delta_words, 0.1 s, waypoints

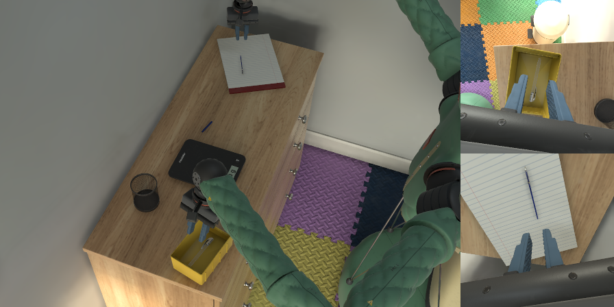R 67 1458 1685, 0 100 1, -100 0 -7, 18. L -68 1405 813, -18 95 -25, -81 0 59, 30. Camera 1569, 1 79 61, 100 -2 0

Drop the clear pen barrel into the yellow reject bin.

R right 0 tipaway 0 L left 1 up 6 tipaway 0
